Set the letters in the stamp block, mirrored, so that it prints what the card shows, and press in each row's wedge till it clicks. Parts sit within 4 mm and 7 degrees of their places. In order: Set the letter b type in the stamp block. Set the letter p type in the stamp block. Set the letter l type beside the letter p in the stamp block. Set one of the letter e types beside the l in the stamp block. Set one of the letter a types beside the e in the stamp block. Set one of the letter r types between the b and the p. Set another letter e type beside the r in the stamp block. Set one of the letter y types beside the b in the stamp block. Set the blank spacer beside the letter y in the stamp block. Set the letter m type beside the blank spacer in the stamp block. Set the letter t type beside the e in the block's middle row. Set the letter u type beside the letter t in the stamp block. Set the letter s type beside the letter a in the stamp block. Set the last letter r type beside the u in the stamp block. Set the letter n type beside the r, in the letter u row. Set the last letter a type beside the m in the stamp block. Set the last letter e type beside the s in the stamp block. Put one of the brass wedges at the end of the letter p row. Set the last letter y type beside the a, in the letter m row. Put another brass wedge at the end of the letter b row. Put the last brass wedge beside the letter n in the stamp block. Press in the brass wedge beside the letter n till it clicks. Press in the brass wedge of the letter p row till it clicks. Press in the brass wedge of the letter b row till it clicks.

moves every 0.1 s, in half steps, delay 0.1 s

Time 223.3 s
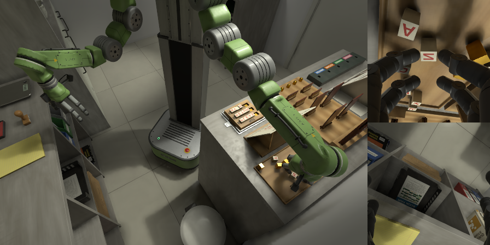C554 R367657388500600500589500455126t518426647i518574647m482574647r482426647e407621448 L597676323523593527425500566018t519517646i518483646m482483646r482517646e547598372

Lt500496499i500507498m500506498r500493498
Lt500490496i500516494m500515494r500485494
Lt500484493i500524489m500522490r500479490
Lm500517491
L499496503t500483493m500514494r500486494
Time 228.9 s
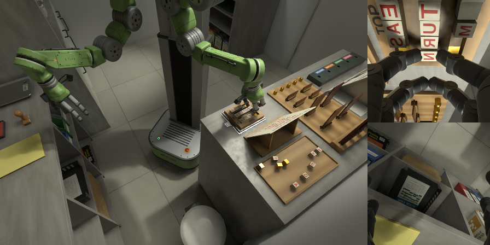C554 R366657388500600500589500455126t518426647i518574647m482574647r482426647e407621448 L572671403531594517451501587014t519515646i518485646m482493644r482507644e500616447

L501502502
Lt500495499i500507498m500499501r500501501
Lt500496499i500506498m500498501r500502501
Lt500497499i500505498m500497501r500503501
Lt500498499i500503499m500499500r500501500
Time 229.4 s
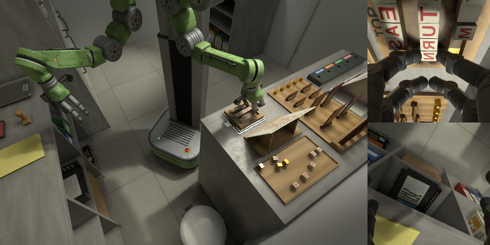C554 R366657388500600500589500455126t518426647i518574647m482574647r482426647e407621448 L572672403531594517451501587014t519515647i518485647m482492645r482508645e499616448

Lt500500499i500501500m500501500r500499500
Lt500501500i500499500m500501499r500499499
Lt500502500i500499500m500499500r500501500
Lt500502500i500498500m500498500r500502500
Lt500503500i500497500m500497500r500503500
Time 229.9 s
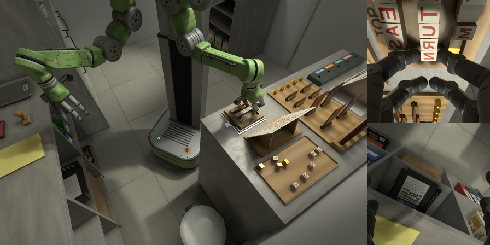C554 R366657388500600500589500455126t518426647i518574647m482574647r482426647e407621448 L572672403531594517451501587018t519517647i518483647m482491645r482509645e499616448

Li500497500m500496500r500504500
Li500499500m500494501r500506501
hold
Lm500496501r500504501
L503492501t500501500i500499500m500496501r500504501
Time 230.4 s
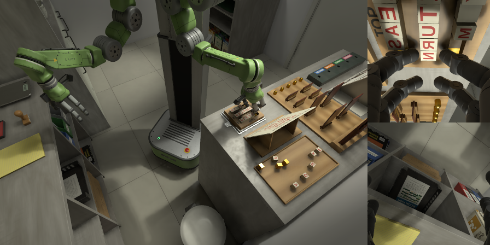C554 R366657388500600500589500455126t518426647i518574647m482574647r482426647e407621448 L572672403531594517451501587022t519519647i518481647m482485645r482515645e499616448

L501480502m500496501r500504501
L503458497500502500500
L506432489501506502500
L513416470502512504500
L523414448504522505500m500499500r500501500
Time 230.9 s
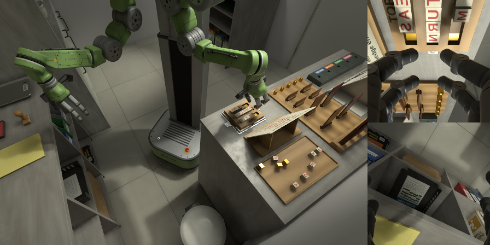C554 R366657388500600500589500455126t518426647i518574647m482574647r482426647e407621448 L573660400531594516454500589024t519520647i518480647m482481646r482519646e501615446

L531422427505532506500
L536434414504538509500
L539444408504542509500
L538450404502546510500
L535456398499548512500
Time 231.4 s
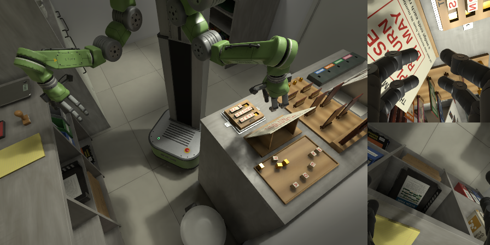C554 R367657388500600500589500455126t518426647i518574647m482574647r482426647e407621448 L581642378529595510486494599024t519520647i518480647m482480646r482520646e516610430

L533464397498552510500
L527480395498554510500
L524502393498556510500
L523526395495556509500
L521548401494556505500
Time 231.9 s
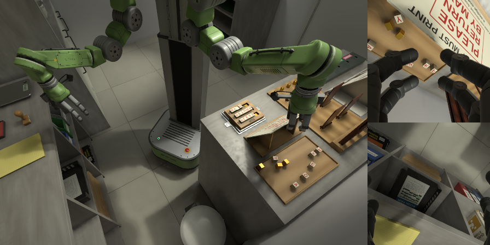C554 R367657388500600500589500455126t518426647i518574647m482574647r482426647e407621448 L589637349520598498536494593024t519520647i518480647m482480646r482520646e532605408

L517562407492552501500
L512572411491550500500
L509578417493548499500
L508582422492548497500
L509582428489544496500
